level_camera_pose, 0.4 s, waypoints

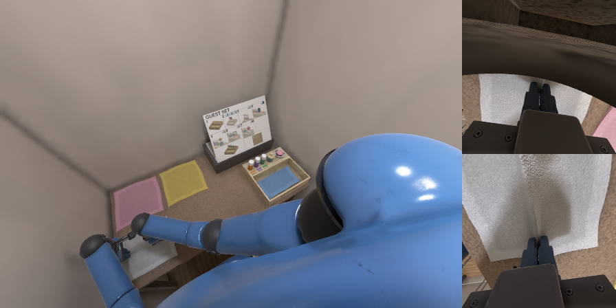R -340 870 182, 0 100 0, -49 0 87, 7. L -485 871 104, 0 100 -1, -49 0 87, 7. Base. Camera 911, 0 78 63, 100 0 0
R415718296500600500451500587007 L379718276500600499451500587007 B500500500

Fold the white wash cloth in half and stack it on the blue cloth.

R416704295501600500451500587002 L380704276500600499451501587002
